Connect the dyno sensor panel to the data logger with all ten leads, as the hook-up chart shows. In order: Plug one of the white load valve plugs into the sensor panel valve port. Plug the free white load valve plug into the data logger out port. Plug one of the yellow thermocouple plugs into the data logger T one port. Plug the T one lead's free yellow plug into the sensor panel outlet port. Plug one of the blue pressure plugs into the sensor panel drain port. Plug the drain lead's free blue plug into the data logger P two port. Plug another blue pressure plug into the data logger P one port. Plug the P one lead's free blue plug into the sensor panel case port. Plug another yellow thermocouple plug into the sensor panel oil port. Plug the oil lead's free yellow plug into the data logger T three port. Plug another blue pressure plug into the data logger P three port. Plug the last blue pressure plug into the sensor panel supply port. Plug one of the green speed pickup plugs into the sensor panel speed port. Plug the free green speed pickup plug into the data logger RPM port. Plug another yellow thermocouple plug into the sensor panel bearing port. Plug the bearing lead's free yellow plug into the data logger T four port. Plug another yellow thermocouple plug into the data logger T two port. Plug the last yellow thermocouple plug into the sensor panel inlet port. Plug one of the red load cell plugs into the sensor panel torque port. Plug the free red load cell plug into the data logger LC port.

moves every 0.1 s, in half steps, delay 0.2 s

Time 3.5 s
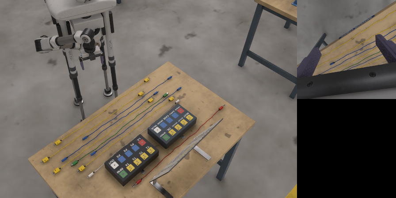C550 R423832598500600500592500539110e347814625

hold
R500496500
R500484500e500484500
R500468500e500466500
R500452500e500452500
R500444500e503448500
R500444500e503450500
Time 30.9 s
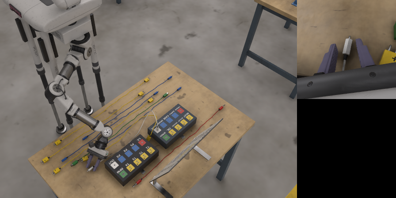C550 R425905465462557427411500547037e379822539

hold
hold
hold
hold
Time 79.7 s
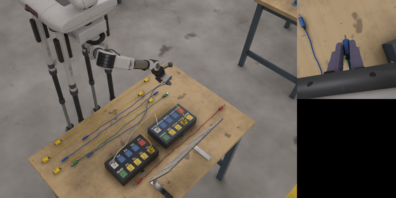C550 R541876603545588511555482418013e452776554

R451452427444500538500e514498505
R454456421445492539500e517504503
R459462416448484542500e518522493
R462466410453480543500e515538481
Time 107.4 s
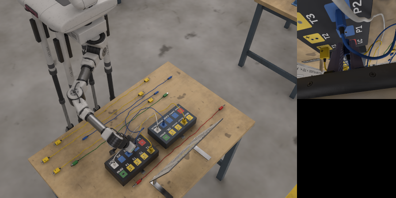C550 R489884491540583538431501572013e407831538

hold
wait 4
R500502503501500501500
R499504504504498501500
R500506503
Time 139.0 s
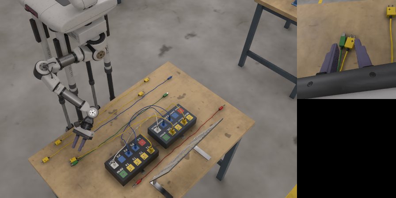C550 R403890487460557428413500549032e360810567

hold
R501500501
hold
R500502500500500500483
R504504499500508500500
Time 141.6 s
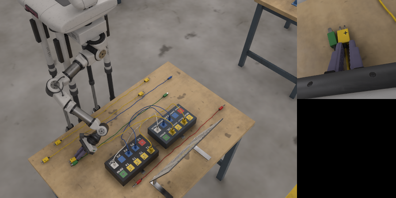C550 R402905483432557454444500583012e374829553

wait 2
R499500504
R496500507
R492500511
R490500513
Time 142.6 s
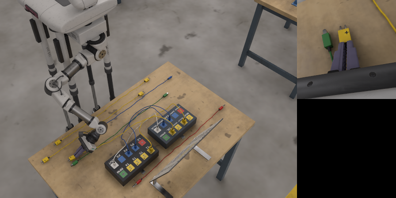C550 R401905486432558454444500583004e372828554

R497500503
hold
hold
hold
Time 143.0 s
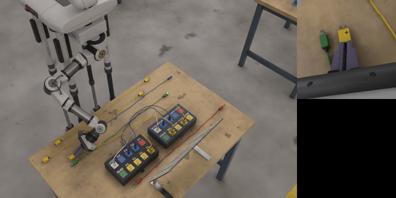C550 R400905487432558454444500583004e371828555

hold
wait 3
R500496500
R500492500
R500488500
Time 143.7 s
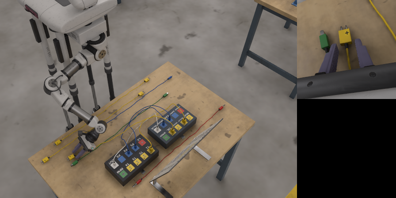C550 R400905487432558454444500583034e371828555

R500488500
R500492500
R500496500
hold
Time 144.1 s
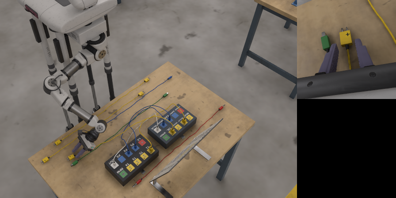C550 R400903487432558454444500583034e371827555

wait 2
R491500494
R483500489499498501500
R477506486
R481512488500498500500
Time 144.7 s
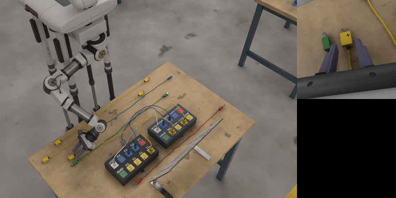C550 R399902487432558454444500583034e370826555

R486514489
R491512492
R493510496
R494508497
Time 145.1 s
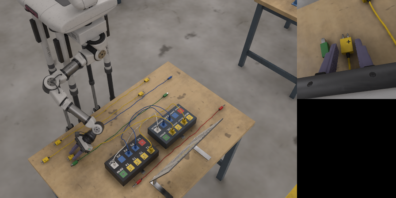C550 R395904484432557453443500582034e369827556

hold
hold
R497504497500500500466
hold
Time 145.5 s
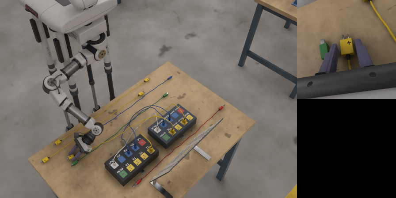C550 R395905484432557453443500582034e369827556

hold
R497504497500498500500
hold
hold
hold
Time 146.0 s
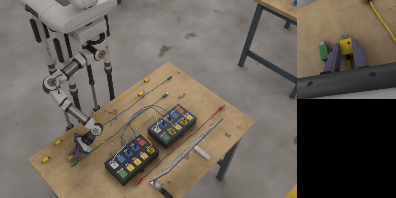C550 R394905483432557453443500582023e369827556

hold
R507484504
R517462508501500501500
R533434509503498503500
R544420506507494504500
R554416502520484511500
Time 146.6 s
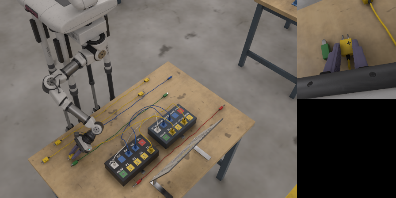C550 R396902484432557453443499582023e369825556

R561418498533472518500
R565426493543462522500
R565436491547460523500
R561446489547458523500
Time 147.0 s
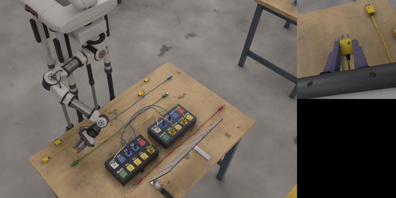C550 R406886485433558453435485574023e373815554

R562452488547456523500
R561458489547454523500
R562460488546454525500
R559466488544454523500
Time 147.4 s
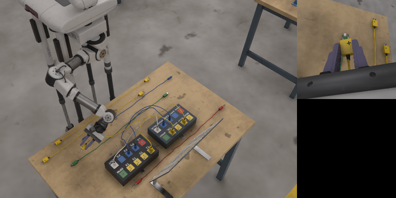C550 R417875483436562454424457548023e382803550

R561468486544452523500
R559472488544452523500
R559474485544452523500
R559478485543450522500
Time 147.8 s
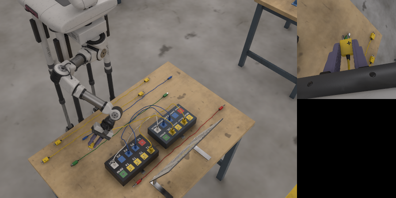C550 R430867480440567455425433500023e391796548

R561478486541448523500
R561480486540448522500
R562484485540448522500
R563486484540448522500
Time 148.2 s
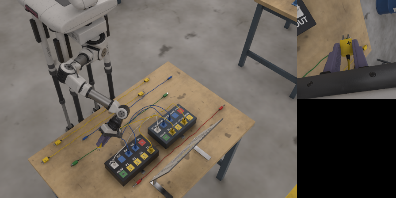C550 R442862477444571456444429456023e400792546

R565486485539446524500
R565488485539446524500
R566490484537446522500
R569494483537446522500
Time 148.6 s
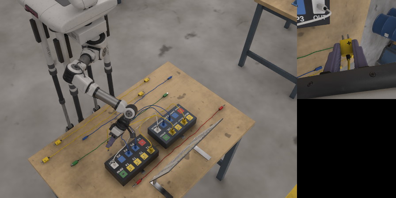C550 R455859474449574457477440423023e410791543

R572496483536444521500
R575500481536444521500
R579504479534444519500
R585510479531444519500
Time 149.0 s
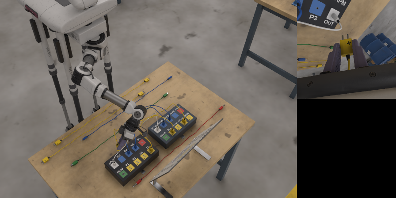C550 R467857471452577459512459410023e421793541

R586518478530444518500
R586534478526450517500
R580552478523460514500
R561568484511476508500
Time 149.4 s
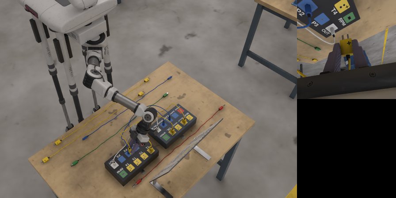C550 R485859467457581460554488417023e436798540

R535576490504490504500
R511572497
R500564503
R485550516
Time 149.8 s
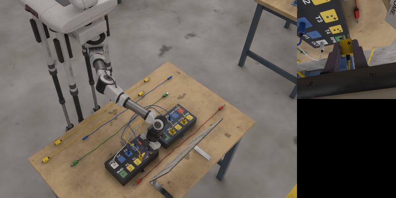C550 R498871463459582461569501428023e450809540

R474536527
R471516530
R476502524
R486496514
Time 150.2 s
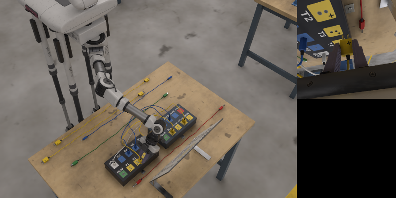C550 R496881465459582461569500428023e447812539

hold
hold
hold
hold
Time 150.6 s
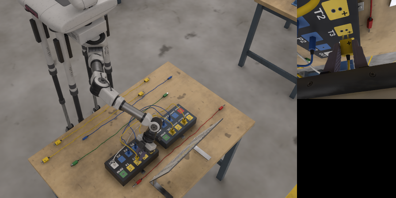C550 R492882469459582461569500428023e442810538

hold
R500504500500500503500
R499508501
R500512503500500503500
R500512500
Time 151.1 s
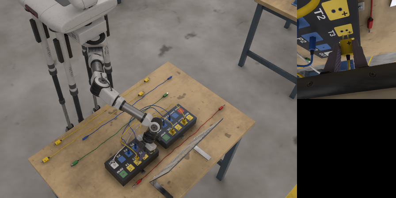C550 R492883469458582461569501428023e442810538

R500518500
R499522499
R499526499
R500528500
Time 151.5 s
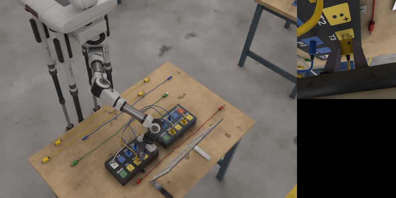C550 R492886470457582461569502428023e443812538

R500532500
R500536500
R500534500
R500526500
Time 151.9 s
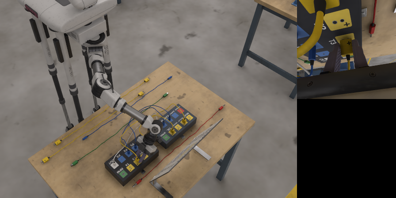C550 R492889470457581460569501428023e444814538

R500518500
R500508500
R500502500
R500498500
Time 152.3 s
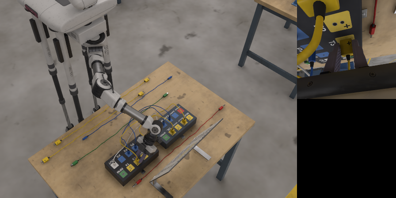C550 R492889470457581460569501428023e444814538

hold
hold
hold
R500498500500500500516
hold
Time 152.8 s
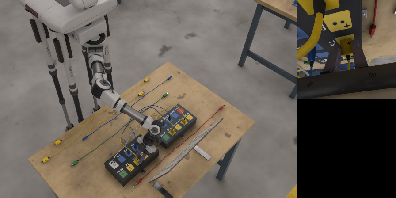C550 R492889469458582461569501428023e443814538

hold
hold
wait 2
R501498501
R503486506
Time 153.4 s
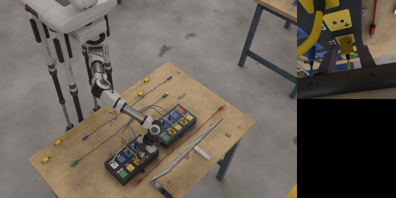C550 R492888469458582461570501428039e443814538

R509470511
R516450515
R522434521
R527416526
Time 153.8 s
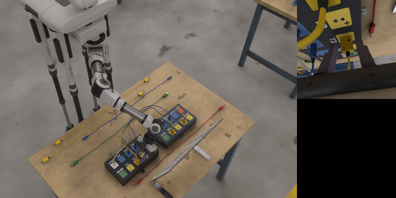C550 R493887470458582461570501428039e443812538

R525402535500500500488
R501406551499506499500
R471422564493514496500
R443452564483530489500
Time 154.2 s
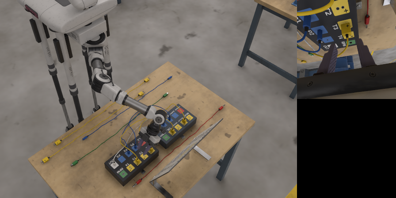C550 R498870476458582460570501428039e444803540

R432478559474544483500
R427496552469554481500e428474505
R431502545466556478500
R436508540464556476500
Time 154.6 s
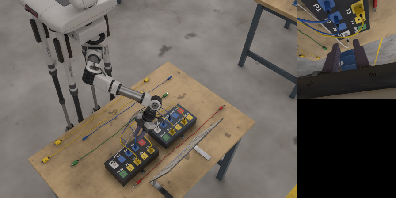C550 R491859486457581459559491420027e432791542

R440508536464556476500
R444508535464554476500
R445510533463554475500
R447512532463552475500
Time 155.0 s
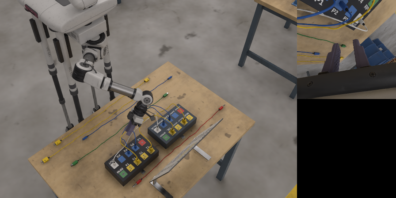C550 R476859496453577456518460410027e420788543

R448510530461552474500
R449510529461552474500
R449512529461552474500
R449514529461550474500
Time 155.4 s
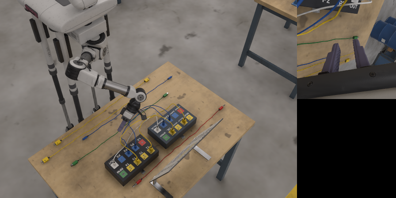C550 R467861502451574454483440422027e411786545

R449516529460550472500
R451516528459550471500e462514505
R451516528459550471500
R452518526459548471500
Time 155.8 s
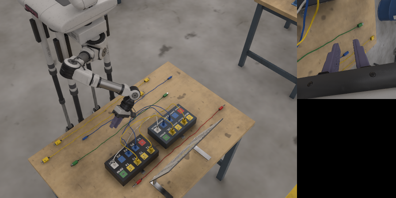C550 R456864509448570451445429457027e404786547

R449520526457548472500
R448522528457546472500
R448524528457546469500
R447530526457544469500
